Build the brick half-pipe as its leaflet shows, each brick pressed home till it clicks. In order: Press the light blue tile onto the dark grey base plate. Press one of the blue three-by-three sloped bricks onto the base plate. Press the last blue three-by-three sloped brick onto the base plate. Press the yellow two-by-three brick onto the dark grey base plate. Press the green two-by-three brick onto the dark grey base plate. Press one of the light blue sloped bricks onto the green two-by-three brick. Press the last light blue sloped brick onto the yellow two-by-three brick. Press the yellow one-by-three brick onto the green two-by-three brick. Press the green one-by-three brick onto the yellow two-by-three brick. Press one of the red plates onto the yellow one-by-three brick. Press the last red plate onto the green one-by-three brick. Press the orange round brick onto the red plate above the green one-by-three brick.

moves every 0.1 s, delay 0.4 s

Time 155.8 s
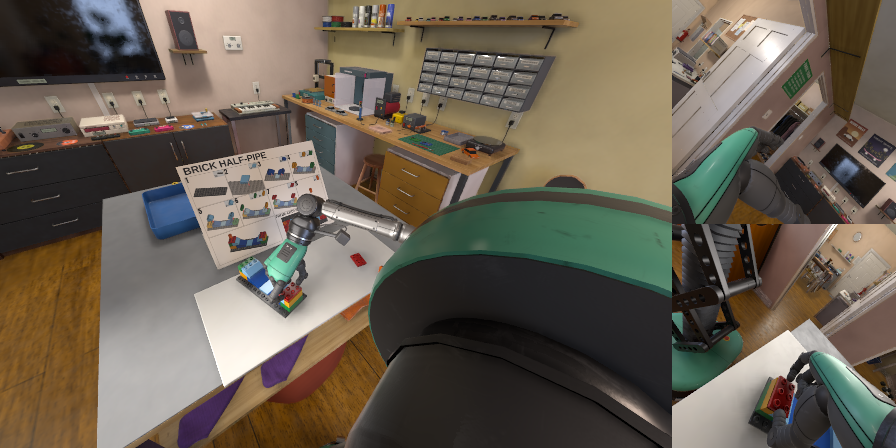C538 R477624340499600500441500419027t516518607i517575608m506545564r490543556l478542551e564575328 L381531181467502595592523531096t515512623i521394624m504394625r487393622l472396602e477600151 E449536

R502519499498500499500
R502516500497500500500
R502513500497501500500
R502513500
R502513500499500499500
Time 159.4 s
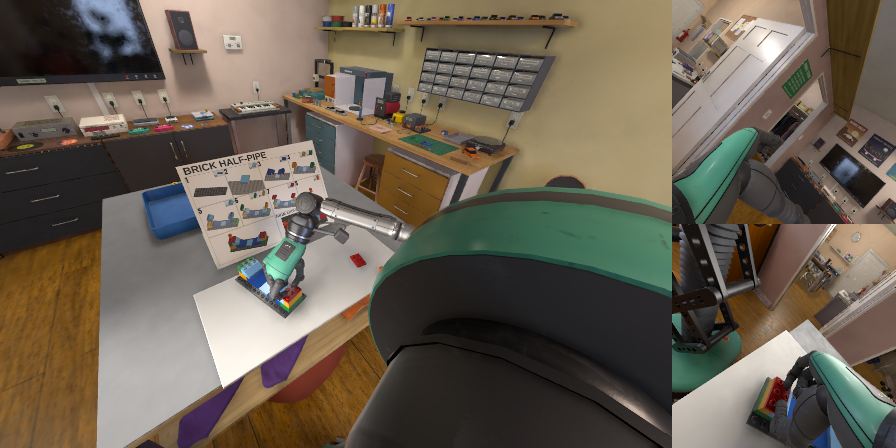C538 R477623340500600500441500419008t518530606i518562607m506544574r490540566l479539559e563575328 L381531181467502595592523531096t515512623i521394624m504394625r487393622l472396602e477600150 E449536

R501512498
R502517498499500500500
R502519499498500500500t500499502
R502518499497500500500
Rt501499503m500500499r500500499l500500499
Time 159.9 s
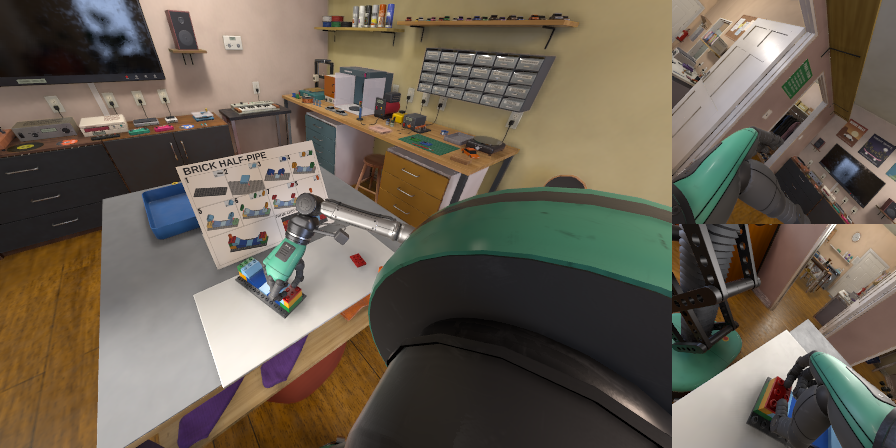C538 R476623340499600500441500419008t518531605i518563607m507544574r490540566l479539560e563576328 L381531181467502595592523531096t515512623i521394624m504394625r487393622l472396602e477600151 E449536

Rt501501502i500498501m500500497r500500497l500500497
Rt501503502i500496501l501500497
Rm500500497r500500497
Rm500500497r500500497l501501497
R503513501t500500503i500499503m500500497
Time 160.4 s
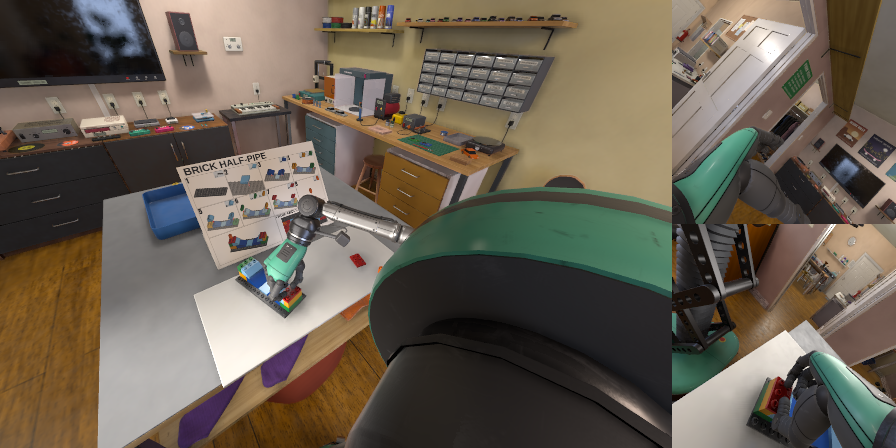C537 R476624341497600499441497419005t517533602i518563605m507544574r490540566l479539560e563576328 L381531181467502595592523531096t515512623i521394624m504394625r487393622l472396602e477600151 E449536

R502508502501499497500t499499503i499500503m500500497r500500497
R501504502t499498503m500500497l500500498
R501500502502500498500t499497503i499501503r500501499l500501498
R501497502t499496503m500500499l500501499
R500496502t499495502i499504502m500500503r500500502l500500502
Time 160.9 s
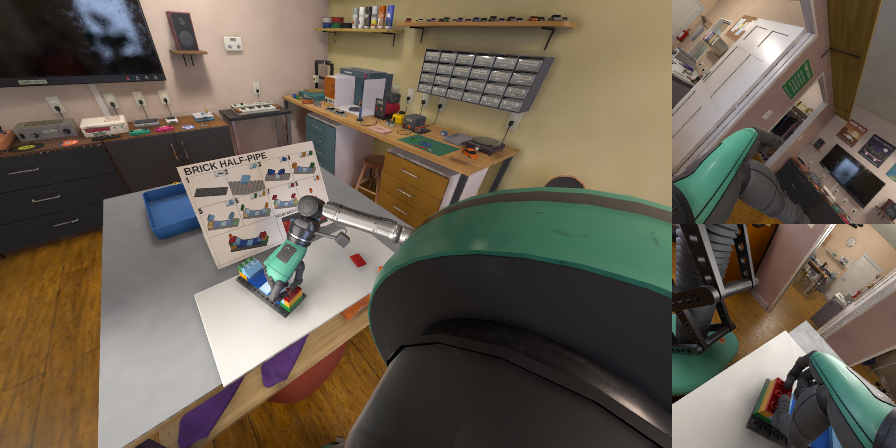C537 R476624340497600498441497419002t518535602i519561603m507544569r490540561l479540555e563576328 L381531181467502595592523531096t515512623i521394624m504394625r487393622l472396602e477600151 E449536

R500492501t499494501i499505501m500500506l500499503
R500488500t499494501i499505501m500500506r499501504
R501486500500501500500t500495500i500504500m499500505r499501504l500500502
R502486502500503500500t500491501i499508500r500500504l500500502
R506489505500507500500t498488502i498512501r500500502
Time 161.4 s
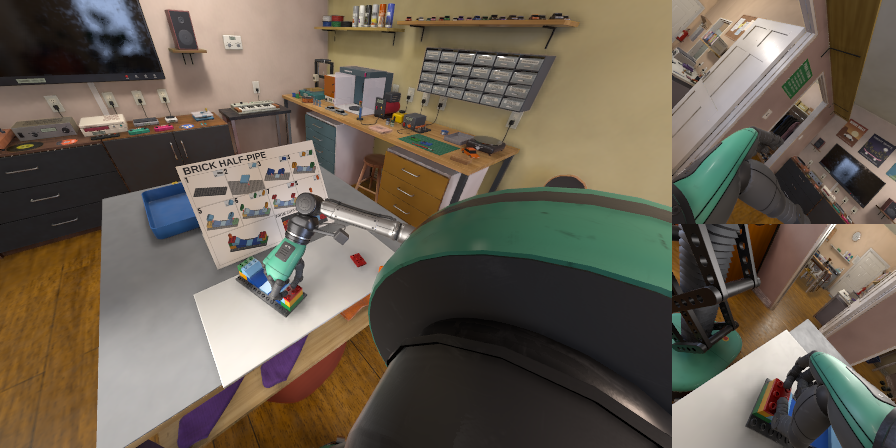C538 R476623340500600500441500419006t518532606i518562607m507544567r491541560l479541554e563575328 L381531181467502595592523531096t515512623i521394624m504394625r487393622l472396602e477600150 E449536

R511493508500513500500t498489504i498512504r500499501l500500502e520485498
R514497511501517500500t499492503
R515499512501518501500
R515500512501518501500t500498501i500501501l501499501
R515501512501518501500
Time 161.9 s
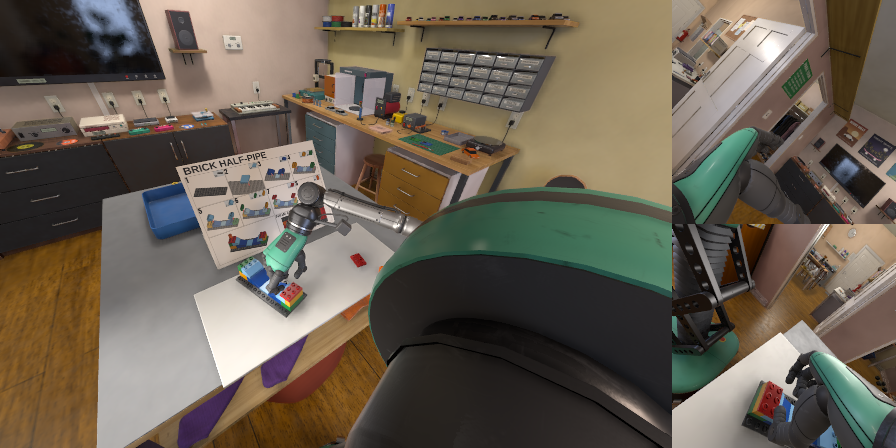C538 R477617341499600500438500421020t517523607i517571608m506543574r490541565l478540558e566572329 L381531181467502595592523531096t515512623i521394624m504394625r487393622l472396602e477600150 E449536

R515502512501518501500
R515503512502519500500
R515503512502519500500
R515502512501518500500
R515502512501518500500
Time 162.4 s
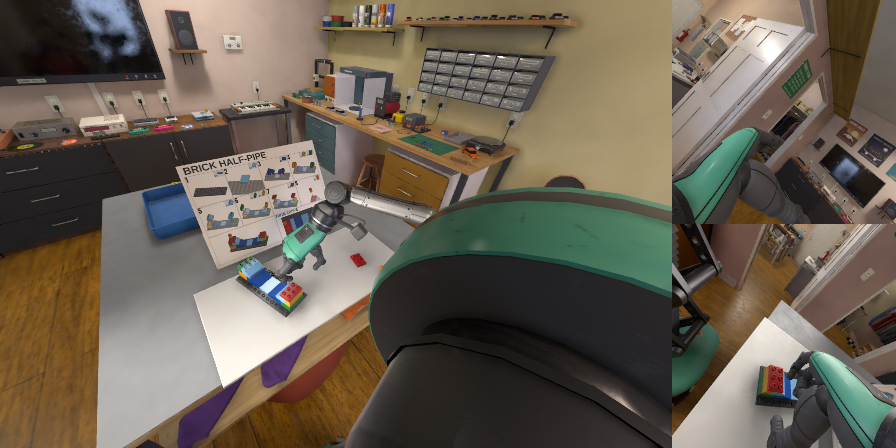C538 R485615348498600502415500448035t515512611i515581612m506544574r490540566l479539560e579566324 L381531181467502595592523531096t515512623i521394624m504394625r487393622l472396602e477600150 E449536

R515503512502518500500
R514503512502518500500
R514503512501518500500
R514503512501519499500
R515503512502519499500
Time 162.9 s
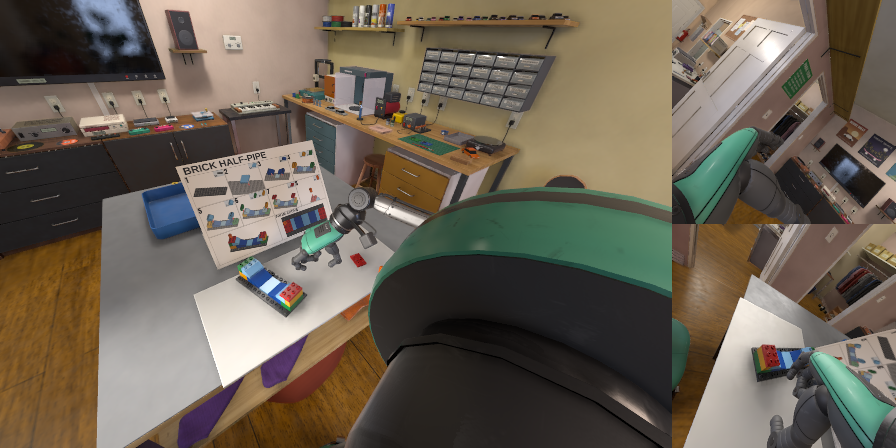C538 R494617355499600505402500481035t515512611i515581612m506544574r490540566l479539560e586570313 L381531181467502595592523531096t515512623i521394624m504394625r487393622l472396602e477600150 E449536

R515503512502518499500
R514503511501518500500
R514503512501518500500
R515504512502518499500
R514504512502518499500
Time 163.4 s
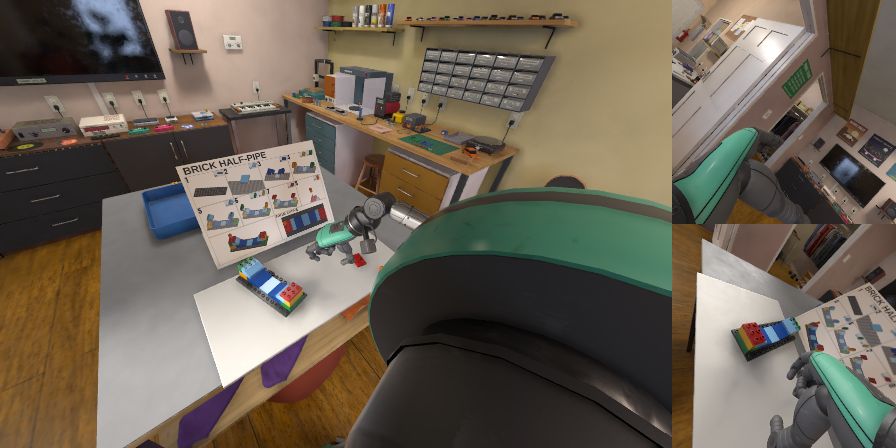C538 R502618362502600508401500517035t515512611i515581612m506544574r490540566l479539560e590574304 L381531181467502595592523531096t515512623i521394624m504394625r487393622l472396602e477600150 E449536

R514504512501518499500
R514504512501519499500
R514504512501519498500
R514504512501518498500
R514505513501518499500
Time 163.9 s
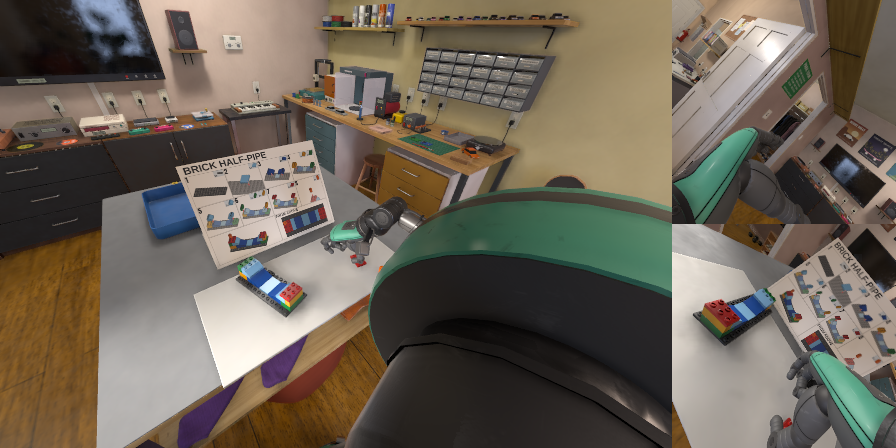C538 R510620368505599509413500549035t515512611i515581612m506544574r490540566l479539560e591578297 L381531181467502595592523531096t515512623i521394624m504394625r487393622l472396602e477600150 E449536

R514506512501518499500
R514507511501517498500
R511509510501514498500
R507512507501510499500
R504510503
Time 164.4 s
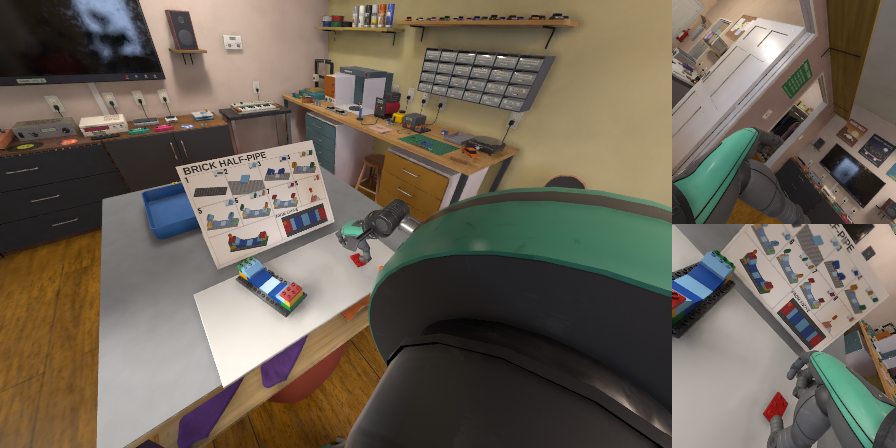C538 R518623375510599507436501577035t515512611i515581612m506544574r490540566l479539560e589582294 L381531181467502595592523531096t515512623i521394624m504394625r487393622l472396602e477600150 E449536

hold
R500501500500500500500
hold
hold
R500504500
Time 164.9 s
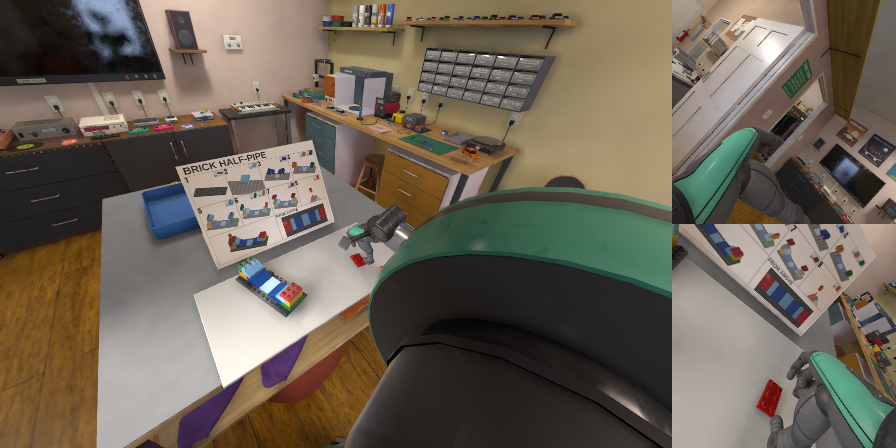C538 R523628380513599506454501589035t515512611i515581612m506544574r490540566l479539560e586586293 L381531181467502595592523531096t515512623i521394624m504394625r487393622l472396602e477600150 E449536

R500509500
R500512499501500500500
R500513499
R500511500
R499508500
